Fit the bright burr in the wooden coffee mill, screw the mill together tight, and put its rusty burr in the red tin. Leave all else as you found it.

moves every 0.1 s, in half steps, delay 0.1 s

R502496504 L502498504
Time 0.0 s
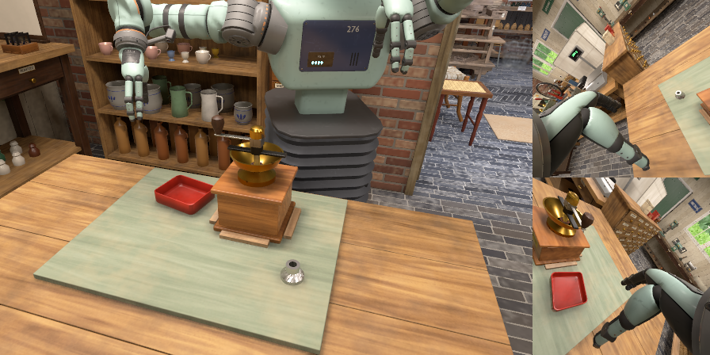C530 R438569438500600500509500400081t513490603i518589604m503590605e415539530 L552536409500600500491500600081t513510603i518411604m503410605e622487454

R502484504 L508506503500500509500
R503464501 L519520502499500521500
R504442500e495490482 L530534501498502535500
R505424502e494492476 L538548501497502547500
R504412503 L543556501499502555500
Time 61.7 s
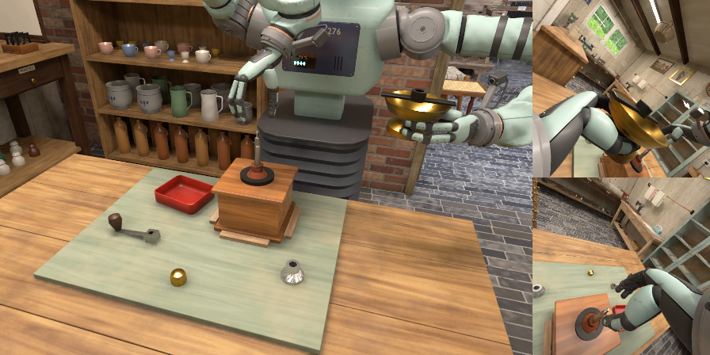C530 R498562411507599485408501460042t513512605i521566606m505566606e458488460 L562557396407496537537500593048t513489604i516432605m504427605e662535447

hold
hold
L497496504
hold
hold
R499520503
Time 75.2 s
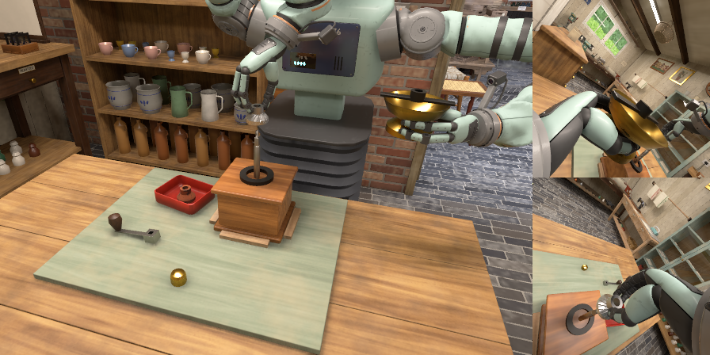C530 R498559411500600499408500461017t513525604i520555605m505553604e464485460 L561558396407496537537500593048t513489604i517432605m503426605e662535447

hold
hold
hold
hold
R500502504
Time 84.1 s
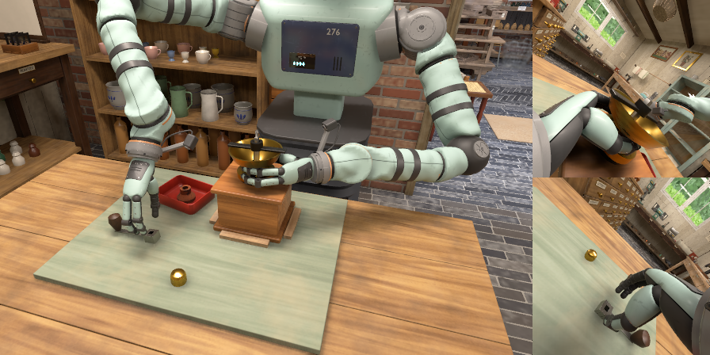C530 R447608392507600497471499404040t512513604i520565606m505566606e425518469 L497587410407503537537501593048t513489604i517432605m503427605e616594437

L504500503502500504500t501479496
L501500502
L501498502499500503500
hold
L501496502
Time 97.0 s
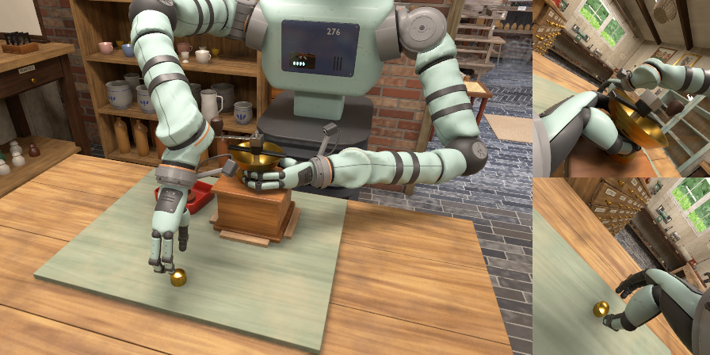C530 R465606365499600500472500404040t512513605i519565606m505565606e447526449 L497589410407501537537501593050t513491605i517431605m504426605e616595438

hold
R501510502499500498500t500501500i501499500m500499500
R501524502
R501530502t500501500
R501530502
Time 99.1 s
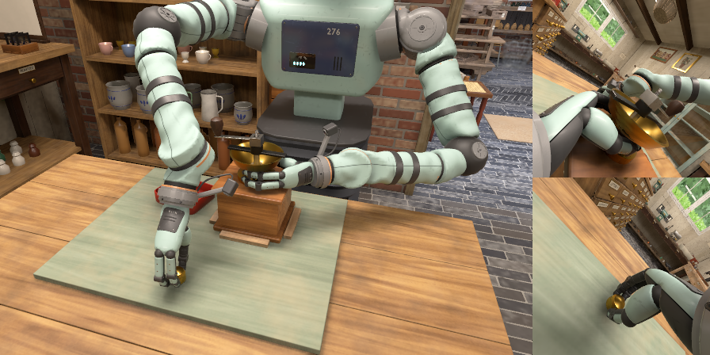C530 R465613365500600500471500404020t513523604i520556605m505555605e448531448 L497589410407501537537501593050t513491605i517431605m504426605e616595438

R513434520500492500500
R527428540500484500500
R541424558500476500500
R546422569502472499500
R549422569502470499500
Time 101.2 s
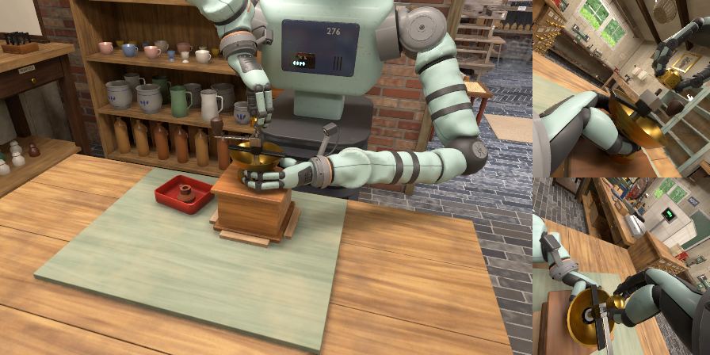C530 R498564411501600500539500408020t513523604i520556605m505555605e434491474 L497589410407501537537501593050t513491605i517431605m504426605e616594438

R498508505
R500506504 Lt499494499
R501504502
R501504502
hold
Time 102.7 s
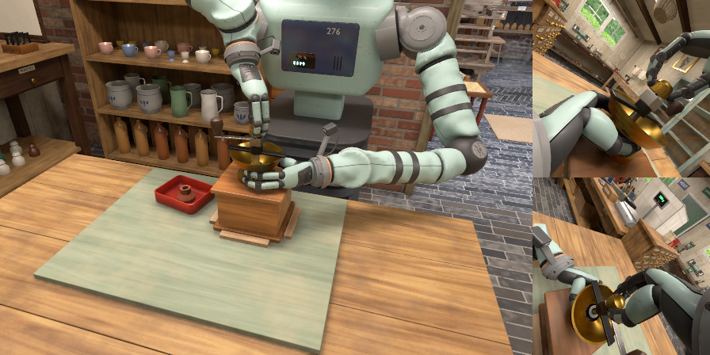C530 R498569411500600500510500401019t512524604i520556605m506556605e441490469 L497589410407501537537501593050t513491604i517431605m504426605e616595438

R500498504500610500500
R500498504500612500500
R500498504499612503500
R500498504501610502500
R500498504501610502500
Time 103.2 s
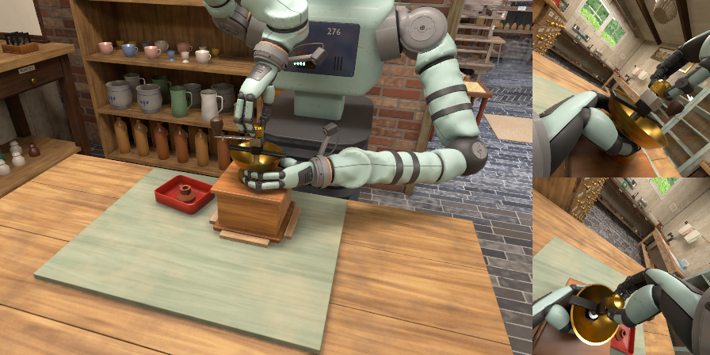C530 R498569411500600500419500442020t512523604i520556605m506555605e464487458 L497589410407501537537501593050t513491604i517431605m504426605e615595438

R500498504501610502500
R502496504500610500500
R500498504498608501500
R500498504500608500500
R502496504500608500500
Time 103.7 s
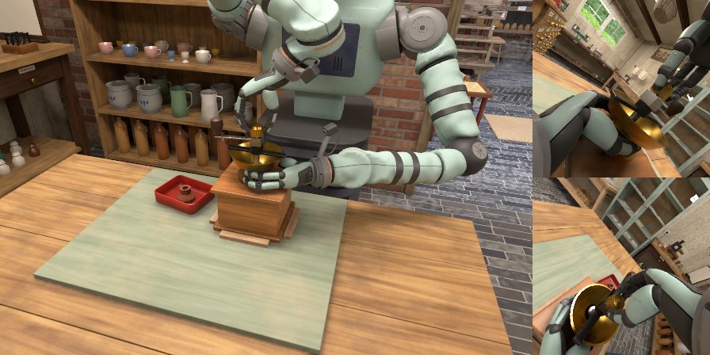C530 R498569411500600500409500542019t512523604i520555605m505555605e475495450 L497589410407501537537501593050t513491604i517431605m504426605e615595438

R502496504500608500500
R500498504500608500500
R500498504500608500500
R500498504500610500500
R500498504500610500500
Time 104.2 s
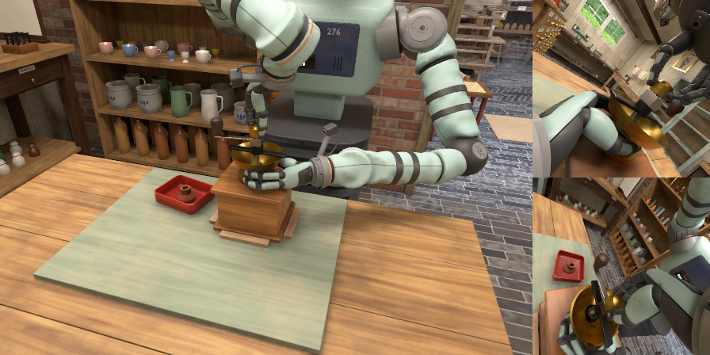C530 R499569411500600500491500600019t512523604i520555605m505553604e465507447 L497589410407501537537501593050t513491604i517431605m504426605e616595438

R499498503498610501500t502512497m500498500
R499498503497610499500
R500498504499610498500
R500496504499610498500
R500496504497610499500
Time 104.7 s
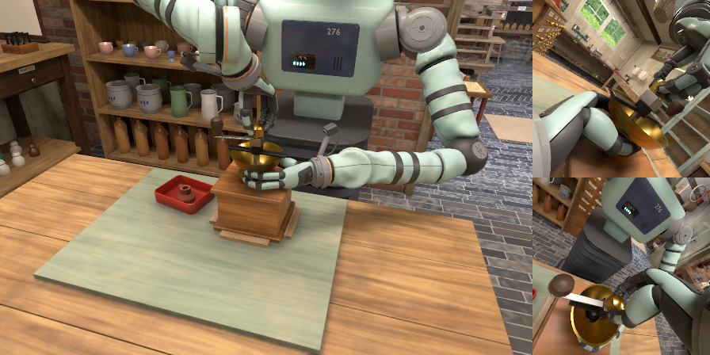C530 R498569411499600500576500565019t511522604i520554605m505553605e445512453 L497589410407501537537501593050t513491604i517431605m504426605e616595438

R500498504498610501500e438480559 Le500498496
R502498504497608499500
R502496504497592499500t505512497
R503496505497570499500
R505496504497540499500
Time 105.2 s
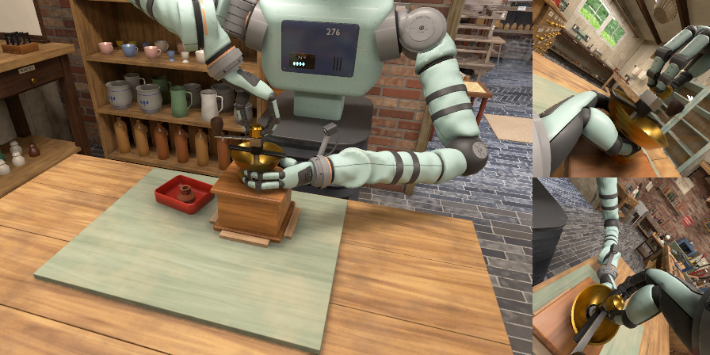C530 R498569410499600501594501465019t511523604i520555605m505554605e430503470 L497589410407501537537501593050t513491604i517431605m504426605e616594437

hold
hold
hold
R505496504498492501500t503506499i500497500m500499500
R505496504498482501500t499500500i500499500m500499500
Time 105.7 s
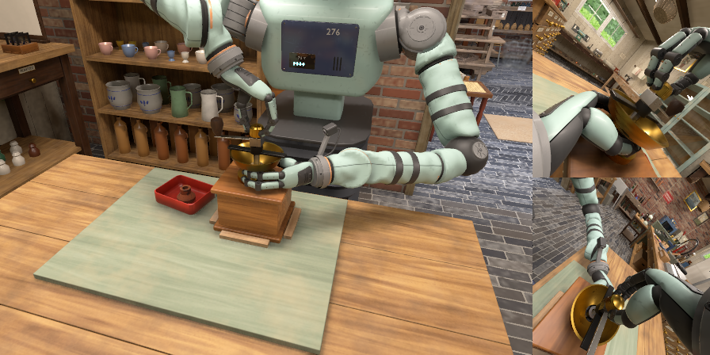C530 R498569410500600501589500455019t511523604i520555605m505554605e430502471 L497589410407501537537501593050t513491604i517431605m504426605e616594438

R505496504498462501500t500499500i500501500m500501500
R505496504498438501500t500499500i500502500m500502500
R502498504498414501500t500499500i500503500m500503500
R502498504498398501500t500498500i500503500m500503500
R504498503498390501500
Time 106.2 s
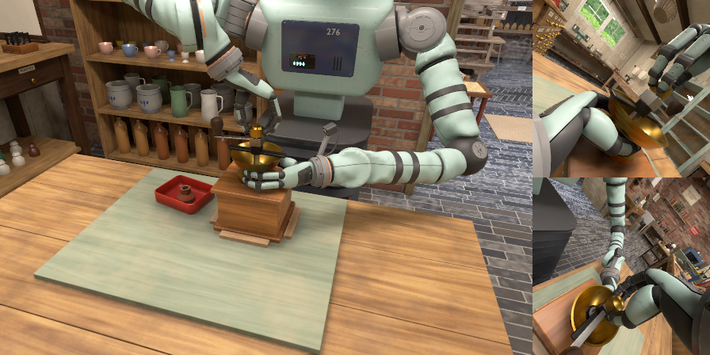C530 R498569411500600500600500508024t511520604i520558605m505557605e434511462 L497589410407501537537501593050t513491604i517431605m504426605e616595438

R504498503500390500500
R504498503500390500500t501499500i500501500m500502500 Lt500493500
R503498505498390501500m500502500
R503496505499390503500t501500500i500501500
R500496504497390504500t501500500m500501500
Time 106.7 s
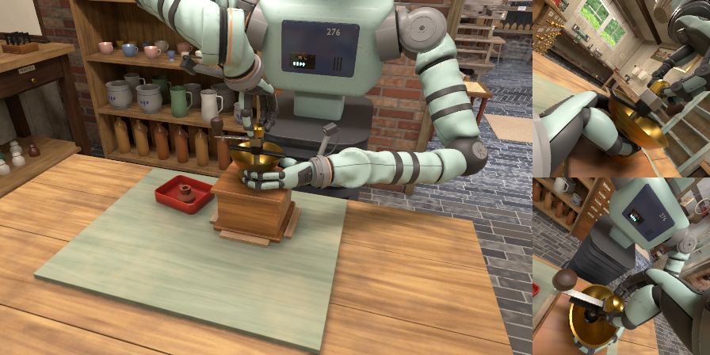C530 R499569411501600500543499590029t512518604i520560605m505560605e456511448 L497589410407501537537501593050t513491604i517431605m504426605e616595438

R499498503497390504500
R497496504497388504500
R497496504497388504500
R496496505499388503500
R496496505499390503500
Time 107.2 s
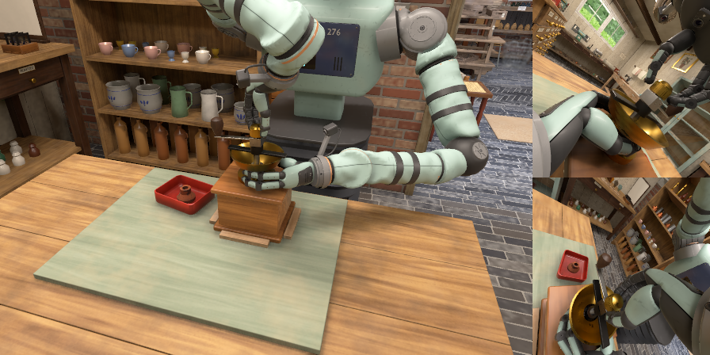C530 R499569411501600500444500583029t512518604i520560605m505560605e473500448 L497589410407501537537501593050t513491604i517431605m504426605e616595438

R496496502498390501500
R496496502498390501500
R496496502500392500500
R497498504500392500500
R499498503500392500500
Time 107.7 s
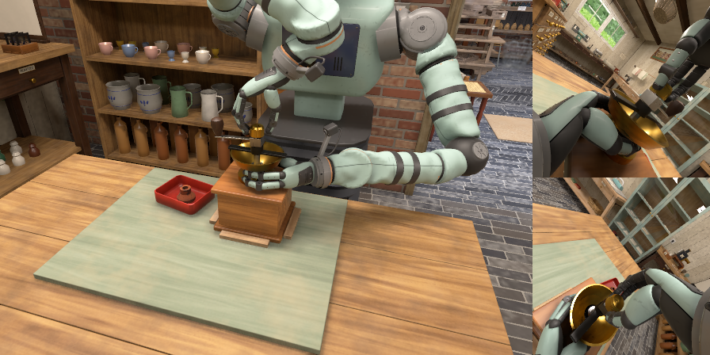C530 R498569411500600500400500492029t512518604i520560605m505560605e469489455 L497589410407501537537501593050t513491604i517431605m504426605e616595438

R498496501500392500500
R498496501499394498500
R498496501499394498500
R498496501500392500500
R498498501502392499500
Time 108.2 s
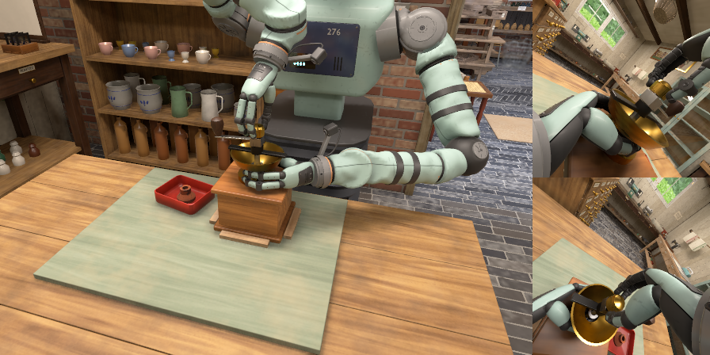C530 R498568411499600500457500410029t512518604i520560605m505560605e449487465 L497589410407501537537501593050t513491604i517431605m504426605e616594437

R498498501501396497500
R498498501499410498500
R498498501499430498500
R499496498501462497500
hold
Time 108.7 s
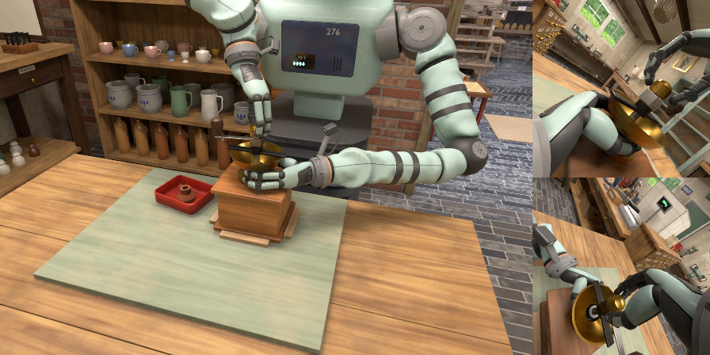C530 R498569411499600500538500407029t512518604i520560605m505560605e434494472 L497589410407501537537501593050t513491604i517431605m504426605e616594437

hold
hold
R501498502500504500500t500502500i500497500m500497500
R501498502500506500500t500505500i500495500m500495500
R501498502500508500500i500495500m500495500
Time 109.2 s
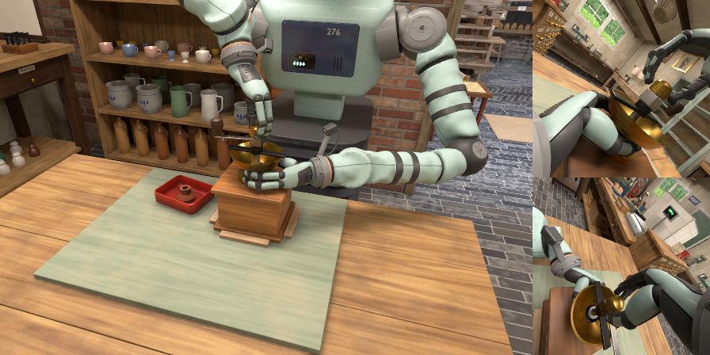C530 R498569411500600500538500407027t512519604i520559605m505559605e434494472 L497589410407501537537501593050t513491604i517431605m504426605e616594438

R501498502500514500500t500504500i500495500m500495500
R501498502500536500500t501502500i499499500m500499500
R502498504500560500500t501507499i499497499m500498499e538482478
R502498504500582500500t502512497i499495498m500496498
R502498504499600503500
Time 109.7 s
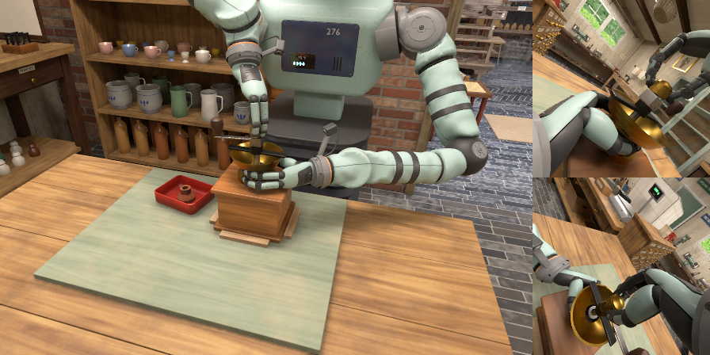C530 R498569411501600501503501400020t511522605i520555605m505555605e442490468 L497589410407501537537501593050t513491604i517431605m504426605e616594437

R504496503499608503500t503513497i499493498m500494498
R504496503498610501500t503512497
R502496504498610501500
R502496504500610500500
R502496504501610502500
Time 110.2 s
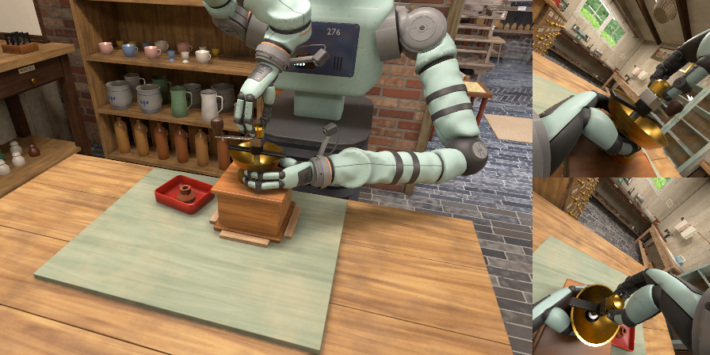C530 R498569411500600500416500445019t511523604i520555605m506554605e464488457 L497589410407501537537501593050t513491604i517431605m504426605e616595438

R502496504501610502500
R502498504500610500500
R502498504500610500500
R502496504500608500500
R502498504500608500500
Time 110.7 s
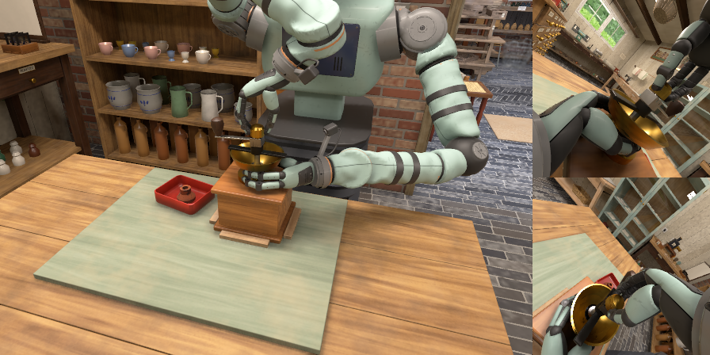C530 R498569411500600500411500546019t512523604i520555605m506554605e475496450 L497589410407501537537501593050t513491604i517431605m504426605e616595438

R501498502500608500500
R501496502500608500500
R499498503500606500500
R499498503500608500500t503510498m499497499
R499498503498608501500t502508498i499494499
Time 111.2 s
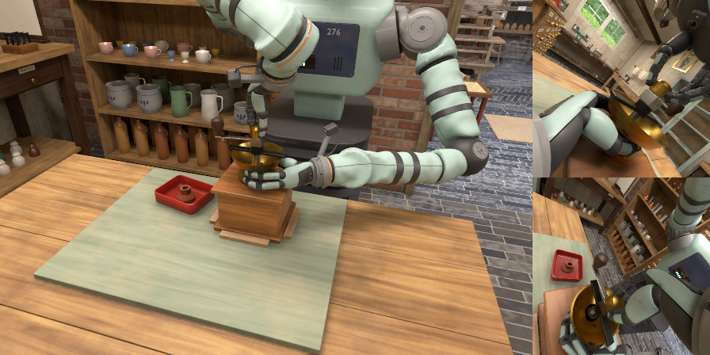C530 R499569411500600500494500600019t512523604i520555605m506553605e464508447 L497589410407501537537501593050t513491604i517431605m504426605e616595438

R497498504498608501500t502510498
R497498504500608500500t502511497i499493498m500497499
R499498503499610498500t503513497
R499498503499610498500
R500498504499608498500 Lt501493500
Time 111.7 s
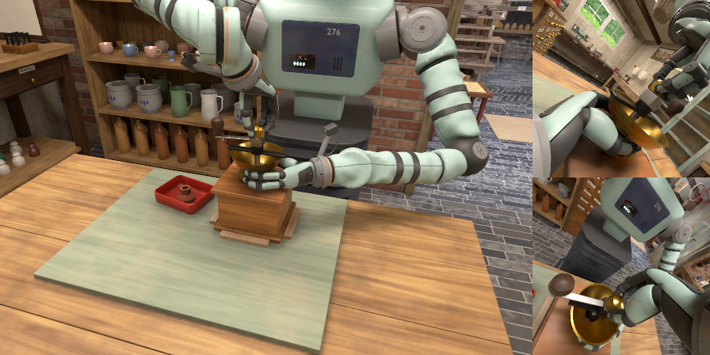C530 R499569410499600500583501556018t512523604i521555605m505553605e440514456 L497589410407501537537501593050t513491604i517431605m504426605e616594438

R500498504500608500500e438478559
R500496504500606500500
R500496504497592499500
R502496504497572499500
R503496505499540498500
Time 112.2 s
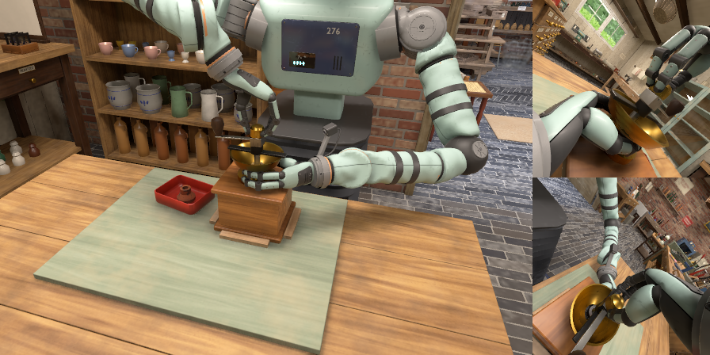C530 R498569410500600500594500465018t512523605i521555605m505553605e430504470 L497589410407501537537501593050t513491604i517431605m504426605e616594438

hold
hold
hold
R505498504499492503500t502506498i499496499m500498499
R504498503499482503500t500499500i500499500m500499500
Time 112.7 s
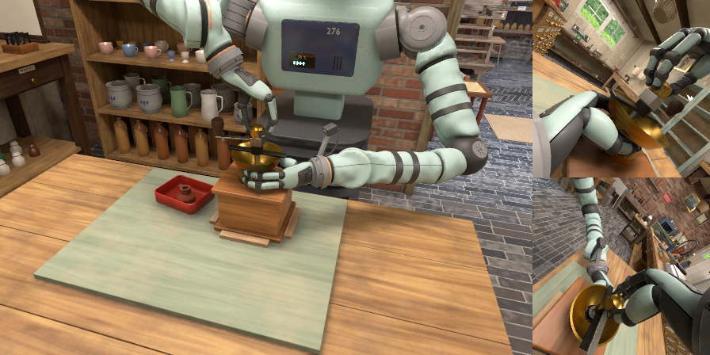C530 R498569410501600501589499455019t512523605i521555605m505553605e429504470 L497589410407501537537501593050t513491604i517431605m504426605e616594438

R504498503498462501500i500501500m500501500
R502498504498440501500t500499500i500502500m500502500
R502498504499416503500t500499500i500503500m500503500
R502498504498398501500t500498500i500503500m500503500
R504498503500390500500t500496500i500503500m500504500
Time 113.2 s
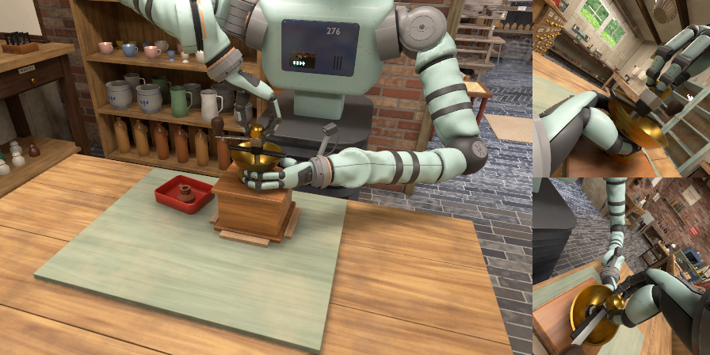C530 R498569410499600500600501508024t512520605i521558605m505556605e434512461 L497589410407501537537501593050t513491605i517431605m504426605e616594438

R505498504500390500500t500497500
R503496505500390500500m500503500
R502498504499390503500t501500500
R502498504499390503500
R500496504499390503500i499500500m501500500
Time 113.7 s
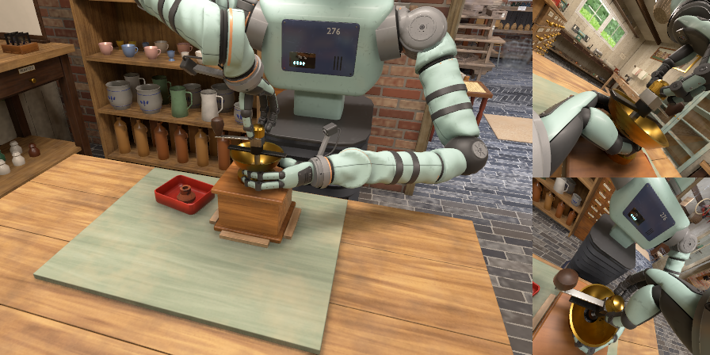C530 R499569411501600500543499590030t512518605i521560605m505560605e457511448 L497589410407501537537501593050t513491605i517431605m504426605e616594438

R500496504497390504500
R497496504496390502500
R496496505497388504500
R496496505497388504500
R495498503499390503500
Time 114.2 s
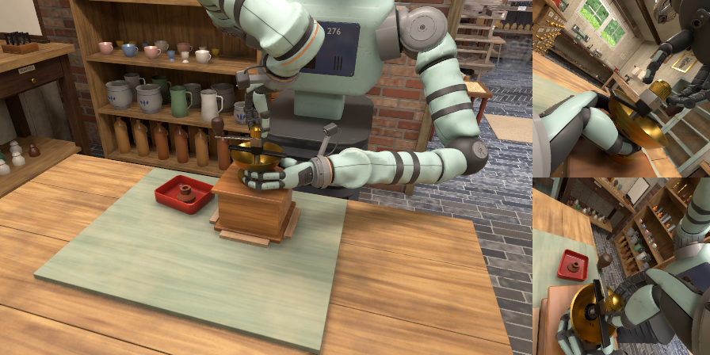C530 R499569411501600500444500583030t513518605i520560605m506560605e473500448 L497589410407501537537501593050t513491605i517431605m504426605e616594438

R496496502498390501500
R496496502498390501500
R496496502500392500500
R497496504500392500500
R499496503500392500500
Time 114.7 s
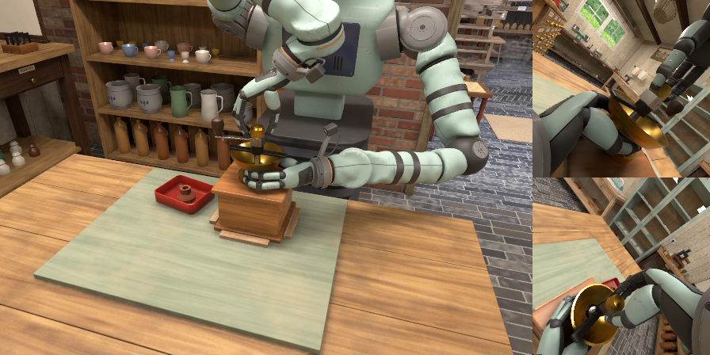C530 R498569411500600501400500492030t513518605i520560605m506560605e470489455 L497589410407501537537501593050t513491605i517431605m504426605e616594438

R498496501500392500500
R498496501499394498500
R498498501499394498500
R498498501499392498500
R499498503502392499500
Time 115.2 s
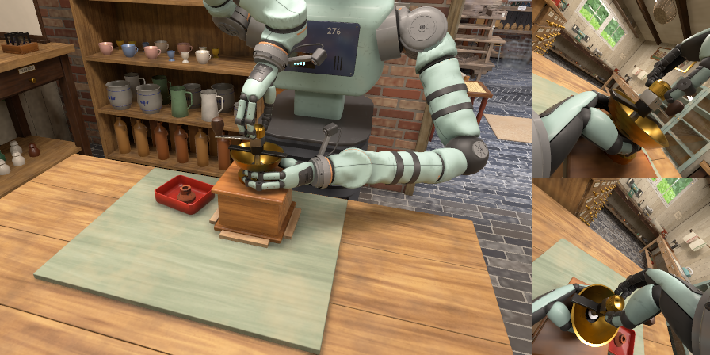C530 R498569411499600500457500410030t513518605i520560605m506560605e449488465 L497589410407501537537501593050t513491605i517431605m504426605e616594438

R498496501502396499500
R498496501499410498500
R499496498498430496500
R499498498499462498500
hold
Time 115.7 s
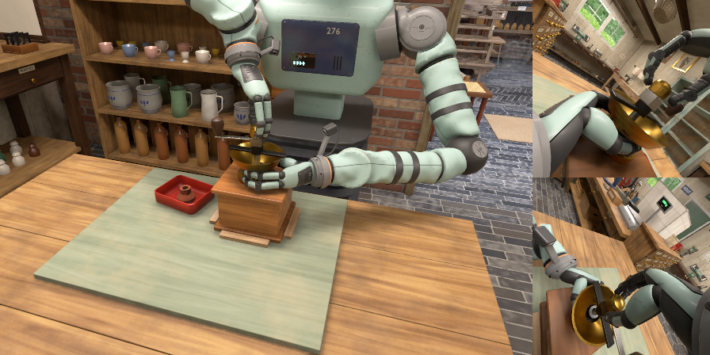C530 R498569411500600499538500407030t513518605i520560605m506560605e435494472 L497589410407501537537501593050t513491605i517431605m504426605e616594438

R501498502502500499500
hold
hold
R501498502500504500500t500503500i500497500m500497500
R501498502500506500500t500506500i500495500m500495500
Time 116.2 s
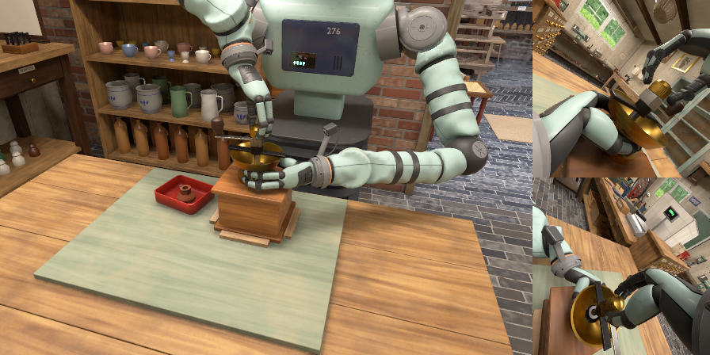C530 R498569410500600500539500408030t513518605i520560605m506560605e435494472 L497589410407501537537501593050t513491605i517431605m504426605e616594438

R501498502500508500500i500494500
R501498502500516500500t500503500i500494500m500495500
R501496502500536500500t500503499i500499499m500499499
R499496503500558500500t501508498i500498499m499498499
R502498504500582500500t502513496i499495498m499497498
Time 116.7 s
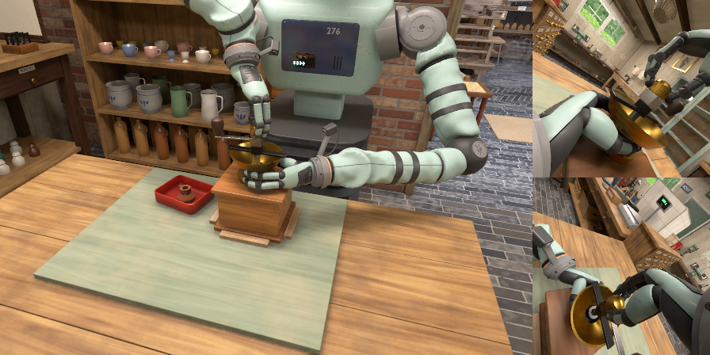C530 R498569410500600500518500402021t512521605i520555605m506555605e438492470 L497589410407501537537501593050t513491605i517431605m504426605e616594438

R502498504500602500500m500496499e580472459
R504496503499608503500t503512497i499493498m500496499
R503496501499610503500
R501496502498610501500t504512497
R502496504500610500500
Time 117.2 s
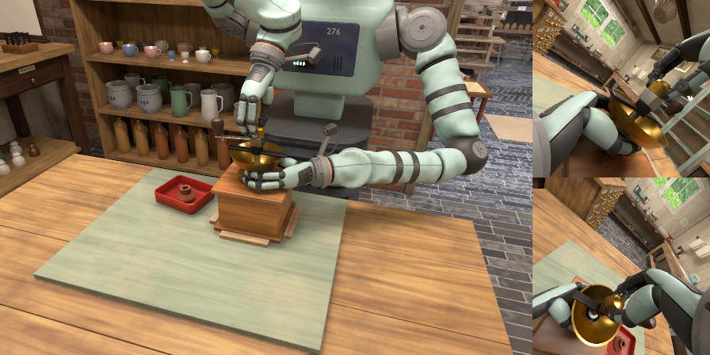C530 R498569411501600500429500429019t511523604i520555605m505554604e461487459 L497589410407501537537501593050t513491605i517430605m504426605e616594438

R502496504501610502500
R502496504501610502500
R502496504500610500500
R502498504500610500500
R501498502500608500500
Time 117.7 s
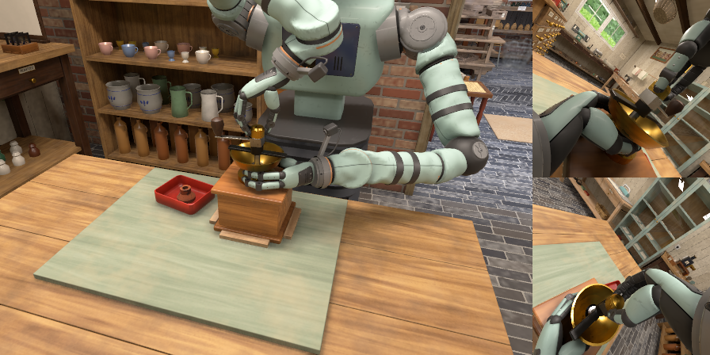C530 R498569411500600500403500526019t512523604i520555605m505554604e475494451 L497589410407501537537501593050t513491605i517430605m504426605e616594438

R501496502500608500500
R502496504500608500500
R499498503499608498500
R499498503499608498500
R499496503500608500500t503508499i499494499m500499500
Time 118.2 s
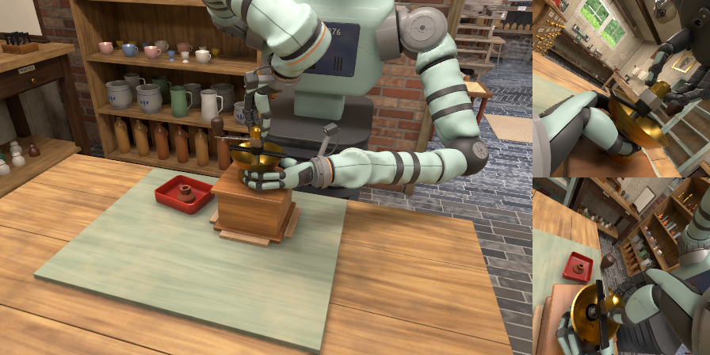C530 R499569411500600500474500596018t512524604i520556605m505553604e468506447 L497589410407501537537501593050t513491605i517430605m504426605e616594438

R499496503500608500500t503509498
R497498504500608500500t503511497i498493498m500498499
R497498504499608498500t503512497i498492498m500497499
R500498504499610498500
R500498504499610498500
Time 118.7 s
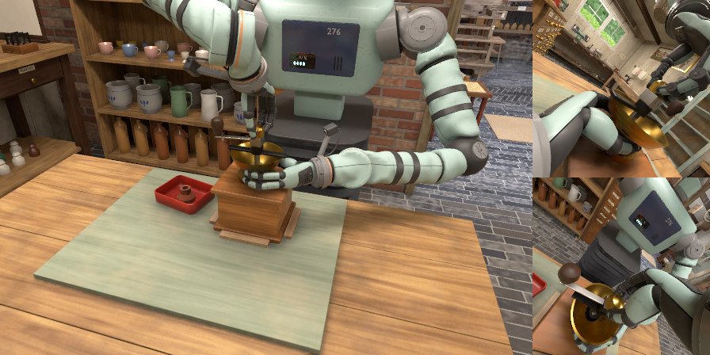C530 R499569410499600500569500572018t513523604i520555605m505553604e445513453 L497589410407501537537501593050t513491605i517430605m504426605e616594438

R500498504497610499500i499493498m500498499
R500498504497608499500
R500496504499606498500
R502496504499592498500
R502496504497570499500
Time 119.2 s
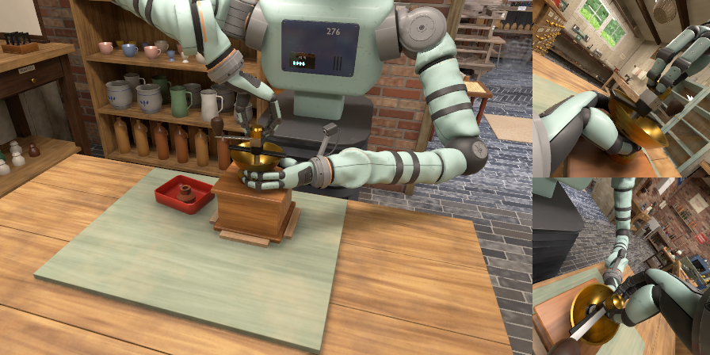C530 R498569410500600501598501478019t512523605i520555605m505553604e429508468 L497589410407501537537501593050t513491605i517430605m504426605e616594438

R505496504497538499500
hold
hold
hold
R505496504498494501500t502506499i499496499m500499500
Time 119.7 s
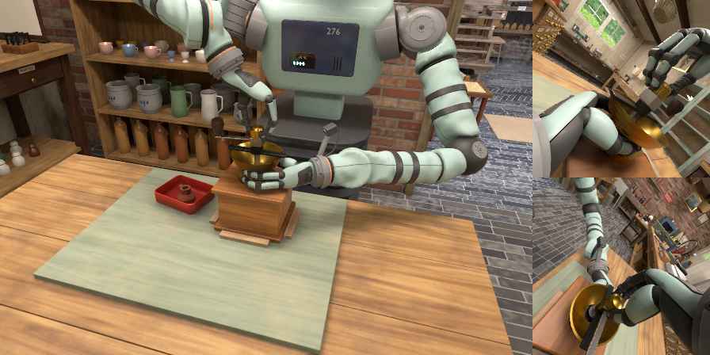C530 R498569410500600501589500455019t512523605i520555605m505553604e429505470 L497589410407501537537501593050t513491605i517431605m504426605e616594438

R505496504498484501500t500499500i500499500m500499500
R504498503498462501500i500501500m500501500
R504498503500440500500t500499500i500502500m500502500
R502498504500416500500t500499500i500503500m500503500
R502498504500398500500t500498500i500503500m500503500
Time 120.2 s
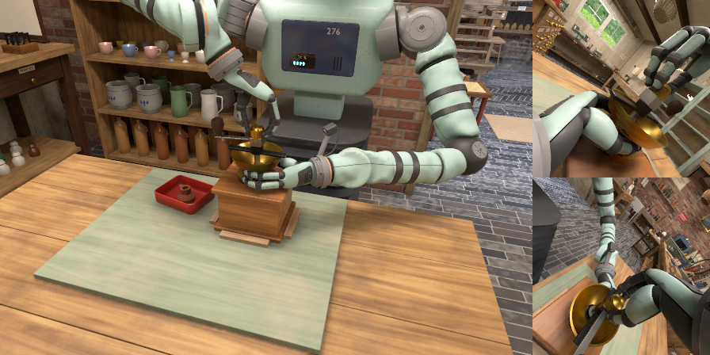C530 R498569410500600500599500488023t512521605i520557606m505555605e431512464 L497589410407501537537501593050t513491605i517430605m504426605e616594438

R504498503500390500500t500497500i500503500m500503500
R504496503498390501500
R502496504498390501500m500502500
R503496505498390501500m500502501
R503498505499390503500
